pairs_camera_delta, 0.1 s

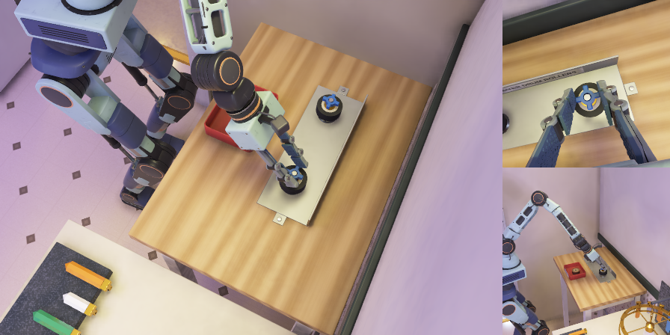R 86 4 1003, 51 59 62, -44 80 -40, 36. Camera 985, 0 -44 -90

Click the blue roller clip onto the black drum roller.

position x=+0 y=+8 z=+17 rotation rx=+0.4 ry=-0.6 rz=+0.3 grip=-36
